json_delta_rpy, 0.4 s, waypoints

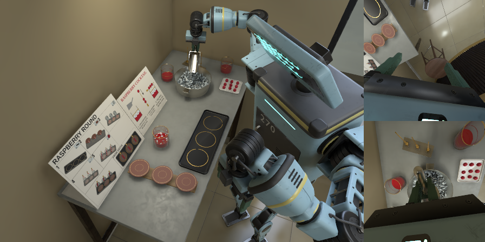R 59 -751 1081, -12 -18 -98, -84 55 0, 15. L 440 180 1248, 0 0 -100, 1 100 0, 110. Base. Camera 748 464 1970, -30 -61 -74, -90 44 1

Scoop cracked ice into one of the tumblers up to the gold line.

{"right": {"position": {"x": -5.2, "y": -7.5, "z": -11.2}, "rotation": {"roll": -2.0, "pitch": 1.5, "yaw": 0.0}, "grip": 0.00}, "left": {"position": {"x": 0.0, "y": 0.1, "z": 0.0}}}
